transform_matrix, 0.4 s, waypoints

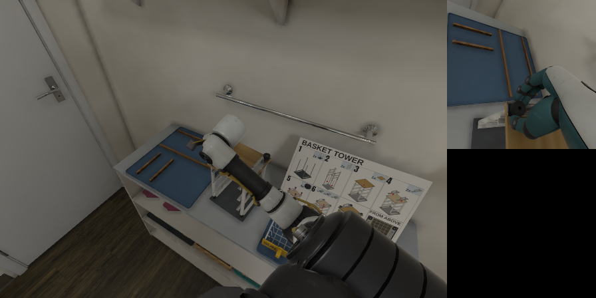R 458 -382 256, 0 0 -100, 95 -32 0, 22, tips 14 27 124, 24 64 125, 6 65 125, -9 40 60, -21 39 54. Base. Head -43 43. Camera 53 -59 786, 53 -50 -68, -68 -73 0
matrix: 0.323 0.946 0.003 0.458 0.946 -0.323 -0.001 -0.382 0.000 0.004 -1.000 0.256; gripper: 0.022; thumb: 0.014 0.027 0.124; index: 0.024 0.064 0.125; middle: 0.006 0.065 0.125; ring: -0.009 0.040 0.060; little: -0.021 0.039 0.054
base: 0.000 0.000 0.000
head: -0.751 0.750

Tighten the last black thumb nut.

matrix: -0.434 0.901 0.001 0.456 0.901 0.434 0.001 -0.383 0.001 0.002 -1.000 0.255; gripper: 0.027; index: 0.024 0.067 0.125; middle: 0.006 0.067 0.125; ring: -0.009 0.040 0.062; little: -0.021 0.039 0.057
base: -0.001 0.000 0.000
head: -0.749 0.748
